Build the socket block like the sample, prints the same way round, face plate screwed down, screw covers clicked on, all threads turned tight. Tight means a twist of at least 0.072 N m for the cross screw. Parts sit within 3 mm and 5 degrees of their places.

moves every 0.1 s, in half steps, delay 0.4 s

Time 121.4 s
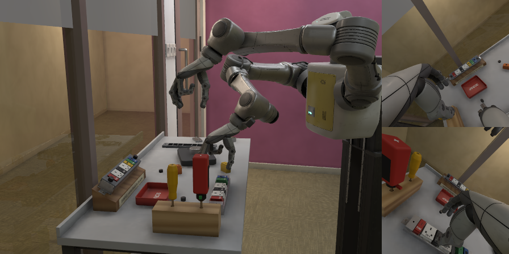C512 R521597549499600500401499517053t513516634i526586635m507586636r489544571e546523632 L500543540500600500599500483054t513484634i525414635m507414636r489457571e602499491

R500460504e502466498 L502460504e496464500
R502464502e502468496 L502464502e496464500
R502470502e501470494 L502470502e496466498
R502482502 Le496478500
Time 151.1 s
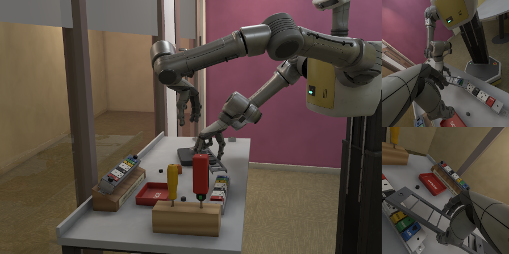C512 R519607599501600500401501487049t513518634i526583635m507584635r489546560e556583690 L498559552500600500449501414054t513484634i525414635m507415636r489456571e564495521

R514522420498522502500t501518497e505460409
R510518445498516502500t501518497e517484434
R507510473498508500500t501518497
R503502494t501518497
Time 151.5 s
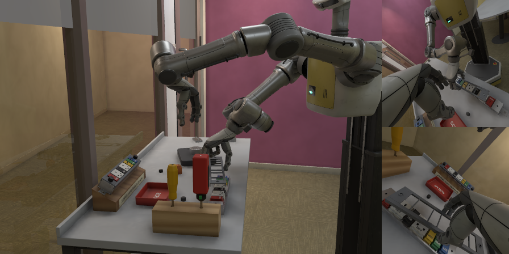C512 R522610575501600501400500508049t513518634i526583635m507584635r489546560e552575663 L498559552500600501449501414054t513484634i525414635m507415636r489456571e564495521

Rt501518497
Rt501518497
Rt501518497
Rt501518497
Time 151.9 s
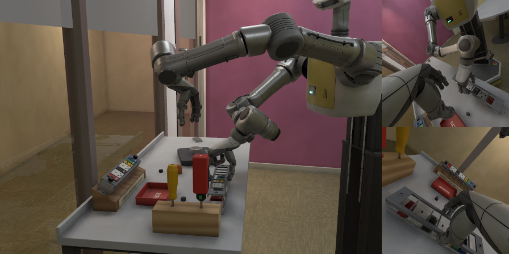C512 R524613564500600501402500518049t513518634i526583635m507584635r489546560e554570648 L498559552500600501449501414054t513484634i525414635m507415636r489456571e564495521

R502498504t501518497
Rt501518497
R500498504t501518497
Rt501518497
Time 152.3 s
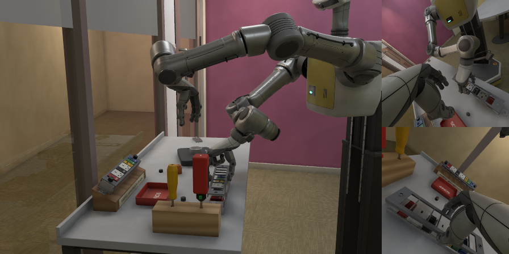C512 R524613564500600501402500518049t513518634i526583635m507584635r489546560e554570648 L498559552500600501449501414054t513484634i525414635m507415636r489456571e564495521

Rt501518497
Rt501518497
Rt501518497
Rt501518497
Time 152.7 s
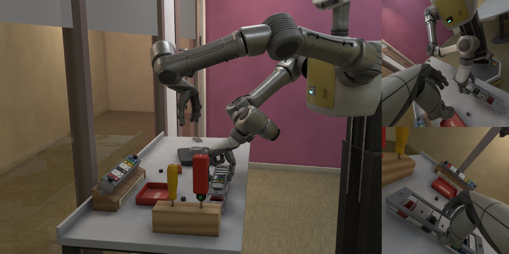C512 R524613564500600501402500518049t513518634i526583635m507584635r489546560e554570649 L498559552500600501449501414054t513484634i525414635m507415636r489456571e564495521

Rt501518497
Rt501518497
Rt501518497
R500502504498500496500t501518497
R498510504497502488500t501518497
R496514504494502485500t501518497
R494514505494502485500t501518497
R496512504497502488500t501518497
R500510502497500494500t501518497
R502510502t501518497
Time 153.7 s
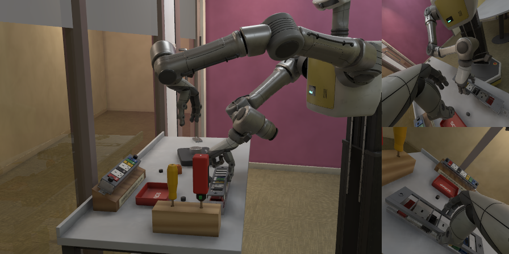C512 R524615565505600499402505519049t513518634i526583635m507584635r489546560e554570649 L498559552500600501449501414054t513484634i525414635m507415636r489456571e564495521

R500508504t501518497
R502506502500500500500t501518497
R504504502t501518497
R506502501t501518497
